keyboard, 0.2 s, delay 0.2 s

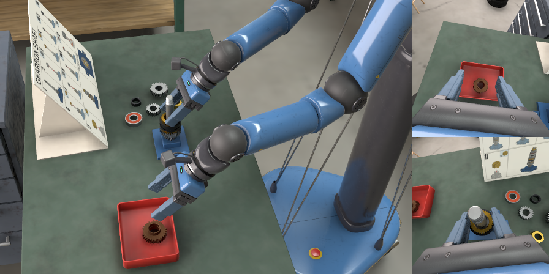R -69 1041 1076, -64 74 -19, -29 0 96, 47. L -80 998 757, -66 74 -10, -15 0 99, 68. Base. Camera 1155, 2 72 69, 100 -3 0

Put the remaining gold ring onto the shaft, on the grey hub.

R> z14
